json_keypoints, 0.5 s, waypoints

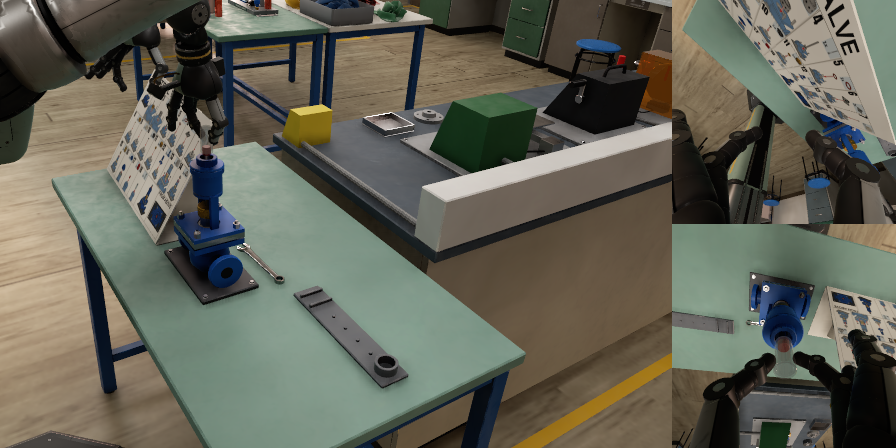R 438 -4 313, 15 7 -99, -25 97 3, 19, tips 0 -18 144, 23 78 145, 0 18 146, -23 78 145. L 414 310 312, -18 -18 -97, 71 -71 0, 50, tips 0 34 145, 23 -103 129, 0 -33 147, -23 -103 129. Base. Camera -9 -1039 778, 51 70 -50, 83 -56 7
{"right": {"points": [420.0, -12.2, 431.7, 442.9, -22.6, 312.8, 433.2, 14.7, 313.9], "thumb": [0.0, -18.5, 144.5], "index": [23.0, 78.4, 145.2], "middle": [0.0, 17.8, 146.3], "ring": [-23.0, 77.6, 145.4]}, "left": {"points": [435.7, 332.0, 427.6, 438.9, 285.3, 311.8, 389.6, 334.4, 311.5], "thumb": [0.0, 34.4, 144.9], "index": [23.0, -102.7, 129.1], "middle": [0.0, -32.8, 147.0], "ring": [-23.0, -102.6, 129.2]}, "base": [0.0, 0.0, 0.000]}

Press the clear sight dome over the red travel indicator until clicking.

{"right": {"points": [420.3, -12.4, 411.0, 441.4, -15.5, 292.4, 435.4, 7.4, 293.1], "thumb": [0.0, -11.1, 142.2], "index": [23.0, 78.7, 145.1], "middle": [0.0, 4.9, 142.1], "ring": [-23.0, 77.5, 145.5]}, "left": {"points": [435.6, 331.9, 427.7, 438.6, 285.3, 311.9, 389.6, 334.1, 311.6], "thumb": [0.0, 34.0, 144.9], "index": [23.0, -102.2, 129.1], "middle": [0.0, -32.7, 147.1], "ring": [-23.0, -102.5, 129.3]}, "base": [0.0, 0.1, 0.000]}
